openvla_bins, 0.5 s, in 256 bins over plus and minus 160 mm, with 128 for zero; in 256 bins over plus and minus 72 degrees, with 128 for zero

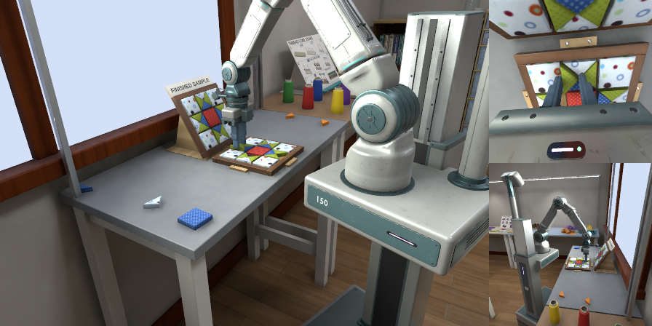R -16 -68 1154, 4 91 41, 55 -36 75, 27. Base. Camera 1300, -4 -91 -41

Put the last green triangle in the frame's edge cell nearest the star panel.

129 133 132 128 128 128 48 128 128 128
